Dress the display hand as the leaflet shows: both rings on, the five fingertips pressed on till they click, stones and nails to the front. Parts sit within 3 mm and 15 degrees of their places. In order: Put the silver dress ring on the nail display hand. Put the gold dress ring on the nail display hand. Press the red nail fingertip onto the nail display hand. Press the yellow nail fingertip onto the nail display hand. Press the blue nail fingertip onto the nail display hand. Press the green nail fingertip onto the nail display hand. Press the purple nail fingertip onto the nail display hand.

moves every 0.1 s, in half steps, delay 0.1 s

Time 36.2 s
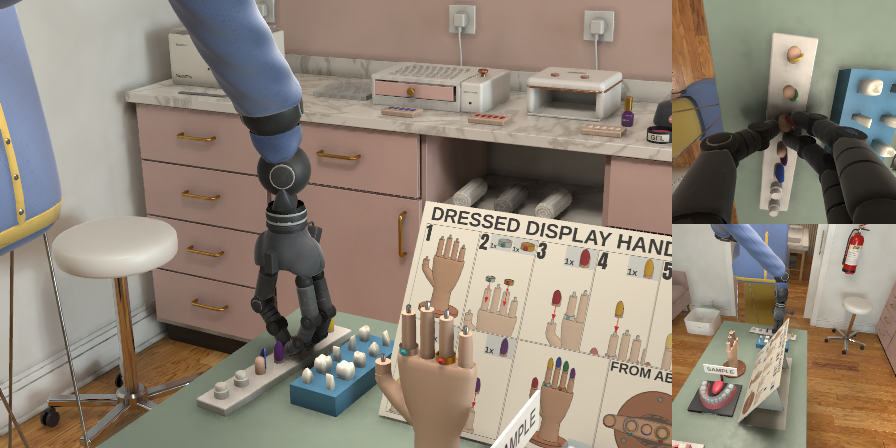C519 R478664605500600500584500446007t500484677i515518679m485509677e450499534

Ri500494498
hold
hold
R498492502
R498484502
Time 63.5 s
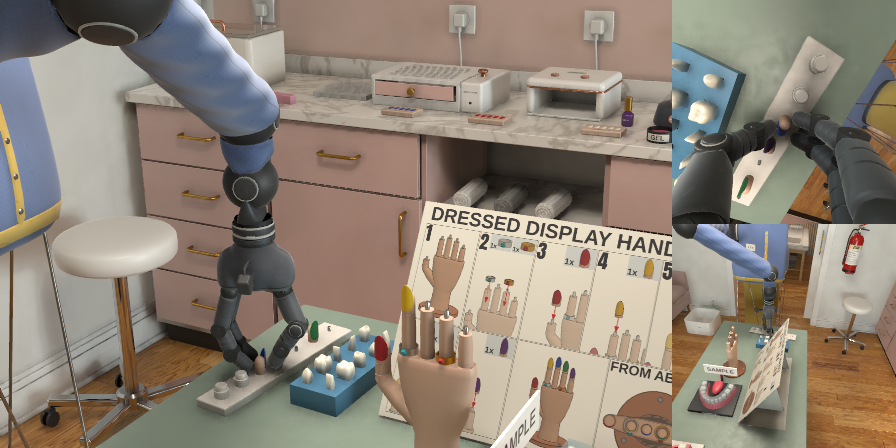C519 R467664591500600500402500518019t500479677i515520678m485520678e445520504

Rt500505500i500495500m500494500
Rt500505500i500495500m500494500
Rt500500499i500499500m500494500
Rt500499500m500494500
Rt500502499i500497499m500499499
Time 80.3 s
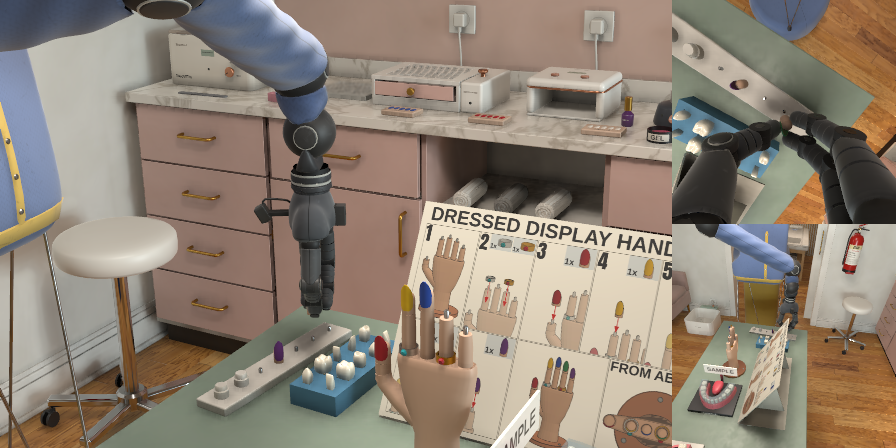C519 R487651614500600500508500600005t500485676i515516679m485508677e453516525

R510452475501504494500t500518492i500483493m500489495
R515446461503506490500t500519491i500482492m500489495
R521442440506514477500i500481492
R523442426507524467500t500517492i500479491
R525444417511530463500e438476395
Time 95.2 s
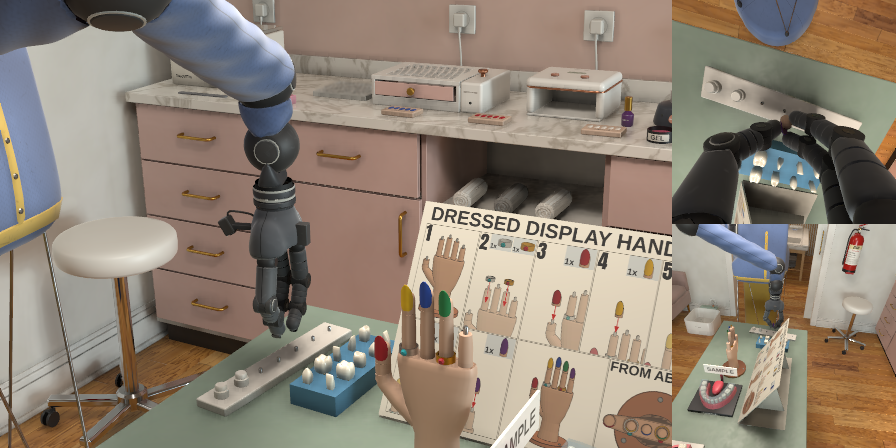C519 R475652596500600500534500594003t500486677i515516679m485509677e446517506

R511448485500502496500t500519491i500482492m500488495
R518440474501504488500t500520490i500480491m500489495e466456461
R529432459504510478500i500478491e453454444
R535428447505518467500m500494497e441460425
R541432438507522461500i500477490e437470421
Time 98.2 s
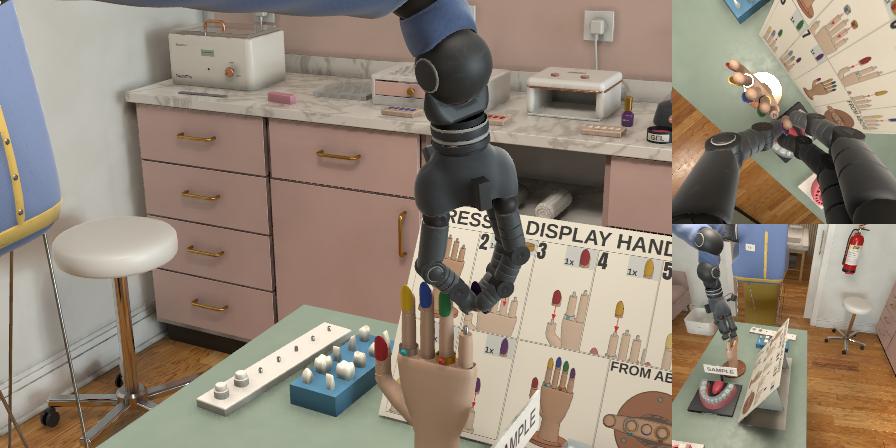C519 R535609516512599512594485529000t500488677i515516679m485502674e422507475

R490502501498502500500
R482506498
R482512498498502500500
R486514499498502502500
R492514501
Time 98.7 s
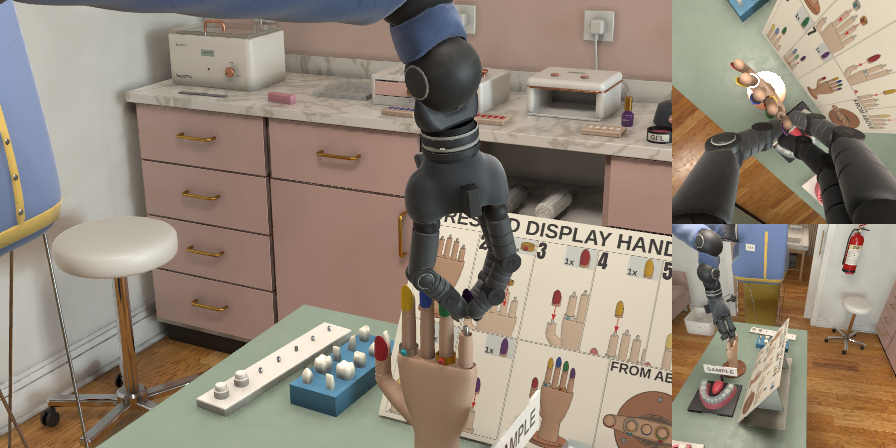C519 R532612515511599510595486528000t500488677i515516679m485502674e420508473

R498512502
R500510502e506506503
R498508502
R498508502t500511495i500482492m500498499
R498508502t500513494i500481492m500497499
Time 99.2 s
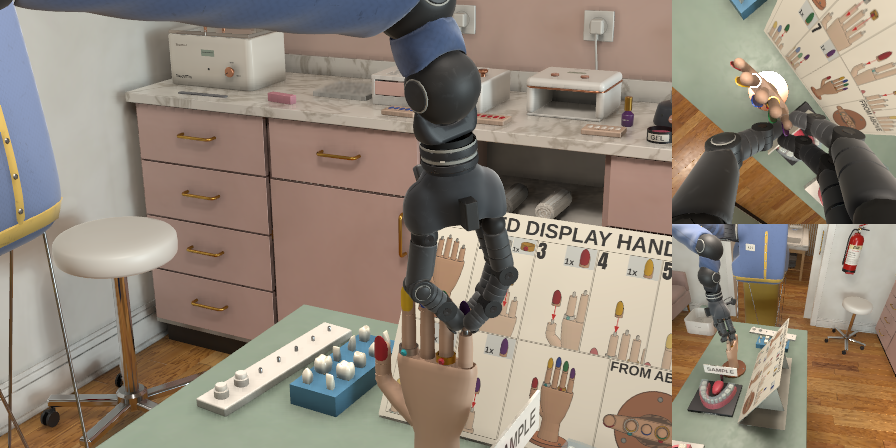C519 R532614515511599510595487528000t500488676i515516679m485502674e421509473

R500506502t500515493i500479491m500495498
Rt500517492i500478490m500494497
Ri500477490m500494497
Rt500517492
R498504504
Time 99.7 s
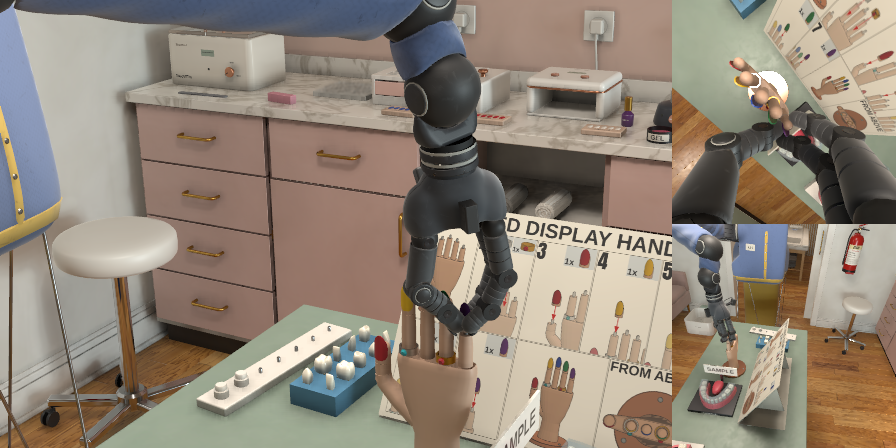C519 R532615515511599510595487528000t500489676i515516679m485500674e421509473

R498508504
R498510502
R498512502
R498514502
R500516502
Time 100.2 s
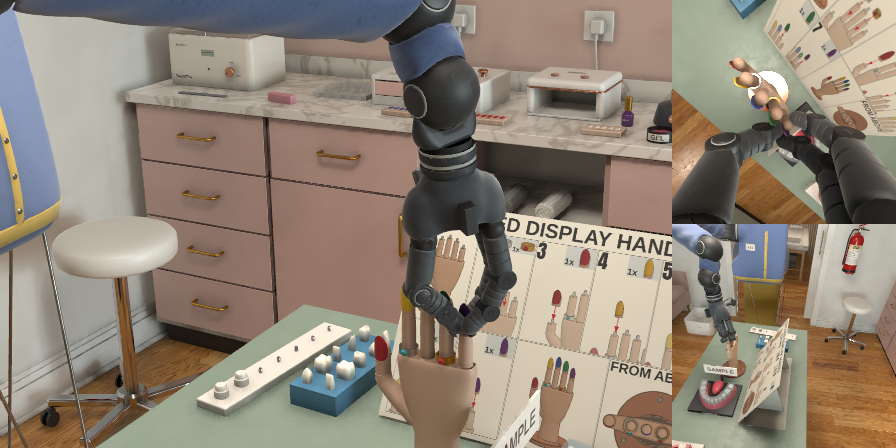C519 R532615515511599510595486528000t500489676i515516678m485500674e421510473

R500514502
hold
hold
R500500502
R498492502498500500500
R498492502
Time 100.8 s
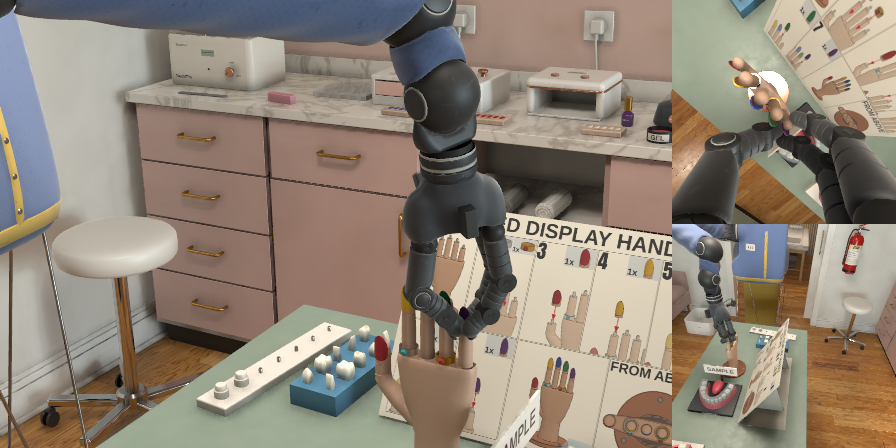C519 R532616515511599510595487528000t500489676i515516679m485500674e421510473

R498492502
hold
hold
R500496502
R500498502t500513494i500482492m500496498
Rt500504498i500494498m500499499
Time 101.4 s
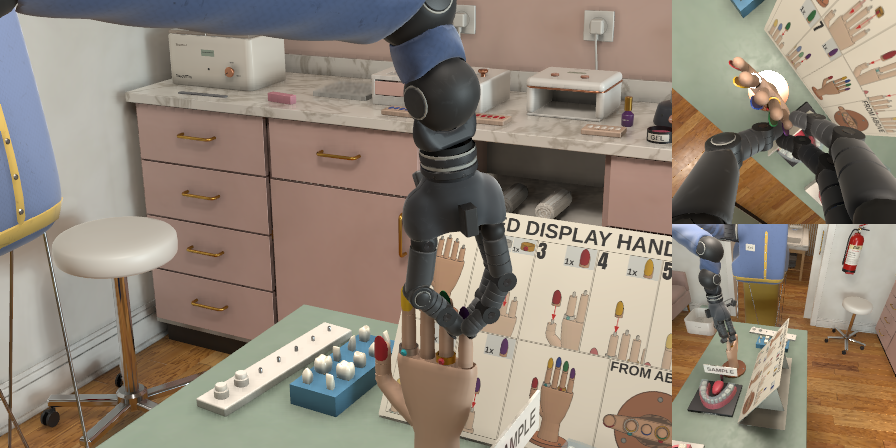C519 R532616515511599509595487528000t500488676i515516679m485500674e421510473

Rt500499500i500501500m500501500
Rt500498500i500502500m500502500
Rt500497500i500503500m500504500
Rt500496500i500504500m500505501
Rt500491500i500508499m500515503
Ri500506499m500515503
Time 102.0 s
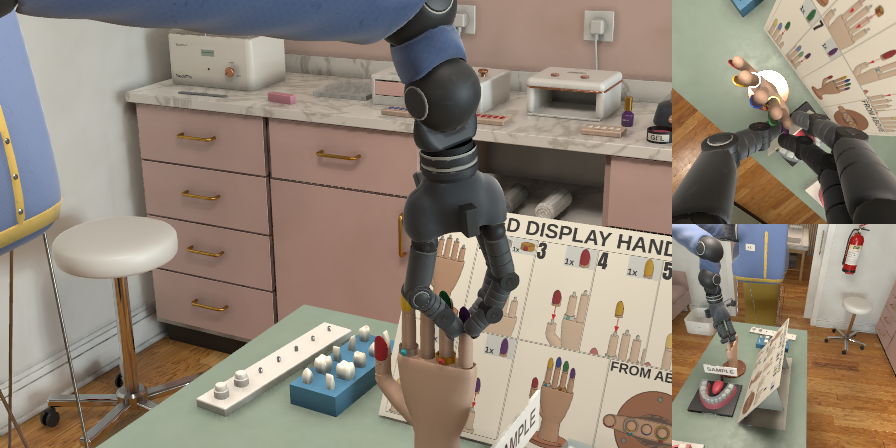C519 R532616515511599510595487528005t500484676i515519679m485504674e421510473

Ri500501499m500513503
R498498504i500498500m500508502
hold
hold
hold
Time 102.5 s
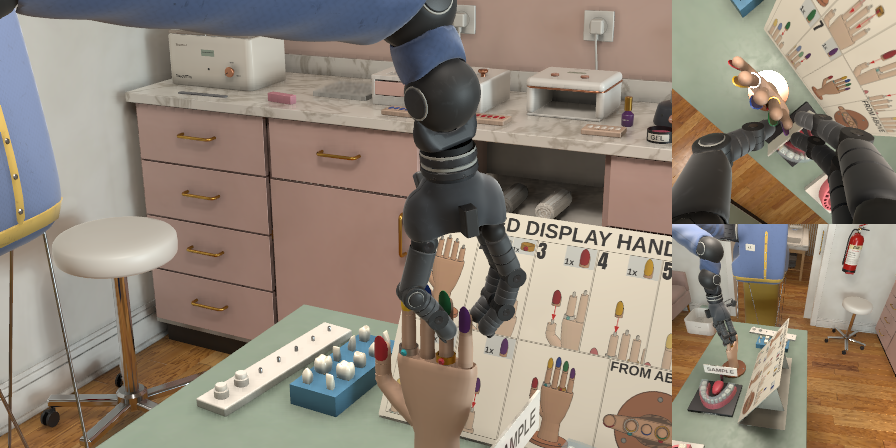C519 R532616515511599509595487528022t500477676i515522678m485521678e421510473

R498482502
R498468502
R498460504
R498462504
R494458501e494480505
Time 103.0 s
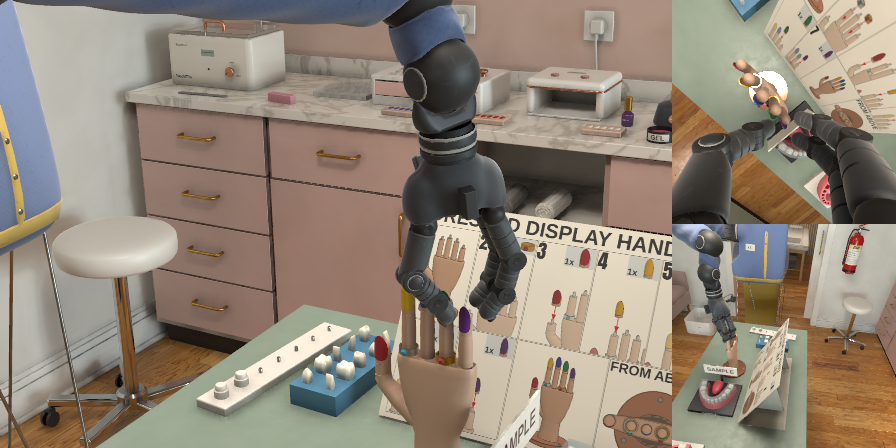C519 R532610515511599509595487528022t500477676i515522678m485521678e420508473

R486456497498498498500e486476497
R463460493493494493500e459474473
R443468487489490485500t500496500i500504500m500505500e438476453
R426476481482484480500t500487500i500512500m500513500
R418478477478480474500t500487500i500513500m500513500
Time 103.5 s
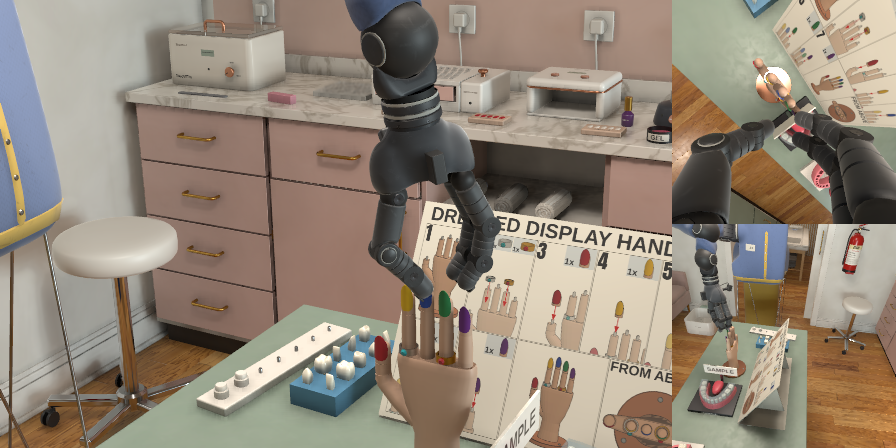C519 R523601512519598504592481534027t500475676i515524678m485524678e411500468

R408480478473478470500
R402482477469478471500e396482441
R404482476467478473500e403484450
R408484478468480475500m500501500e408492454
R418490481474484480500e420502461
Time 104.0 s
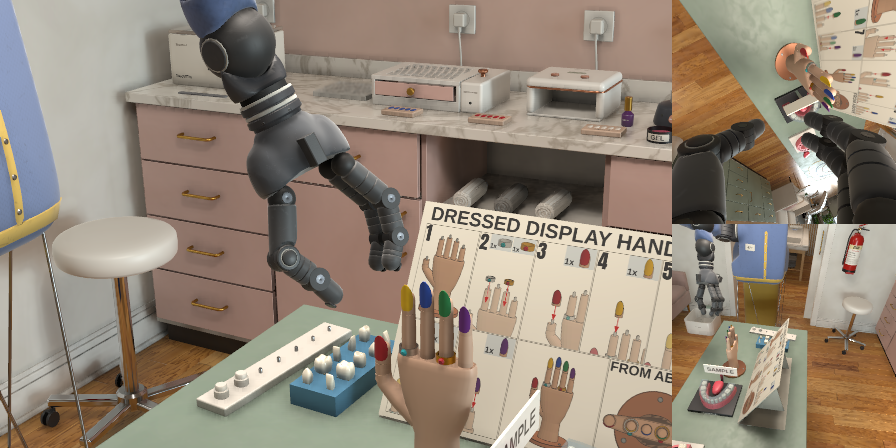C519 R497596504548586483574470560050t500463676i515536678m485535678e379494449

R434496484481488486500e437506469
R455506488487494493500e462512479
R476512496e483516485
R490510501e491512491
R496502502
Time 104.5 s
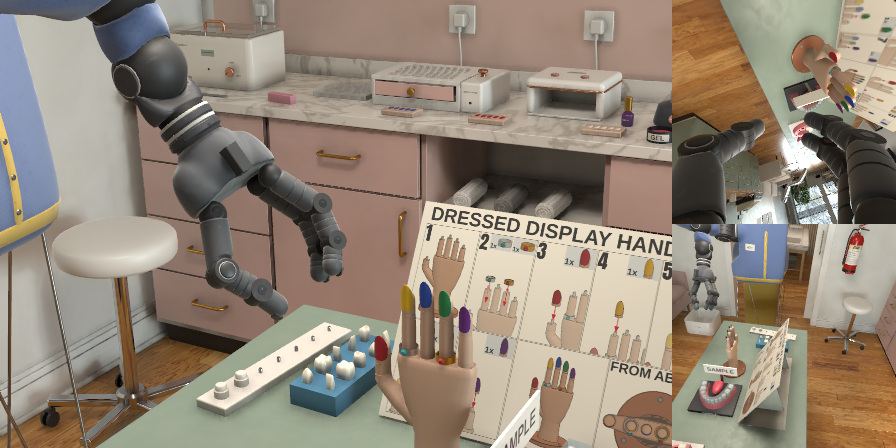C519 R487598500555581478569471567050t500463676i515536678m485535678e370495445

hold
hold
hold
hold
hold
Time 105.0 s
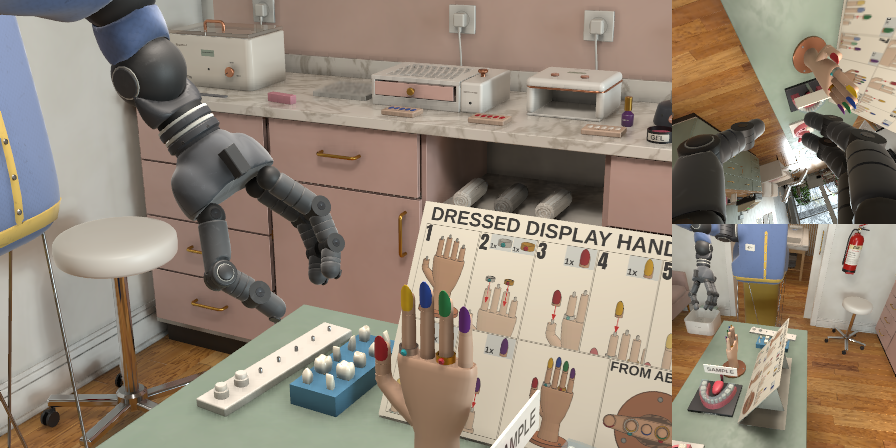C519 R486598500555581478569472567050t500463676i515536678m485535678e370495445

hold
hold
hold
hold
hold
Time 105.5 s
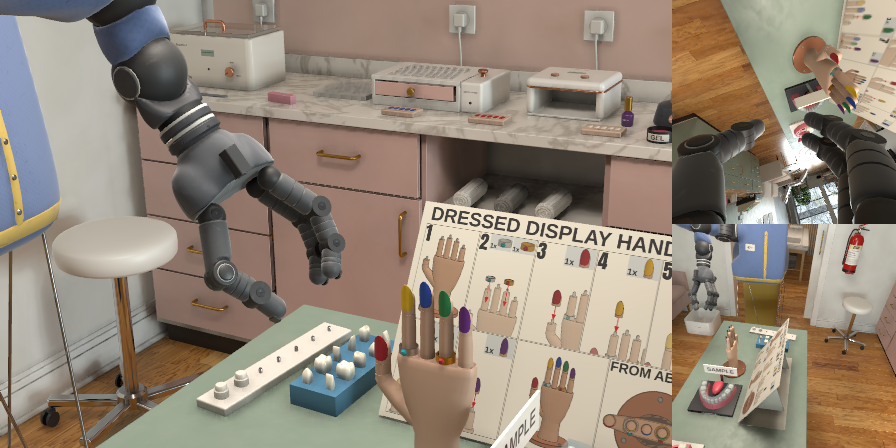C519 R486598500555581478569472567050t500463676i515536678m485535678e371495445

done
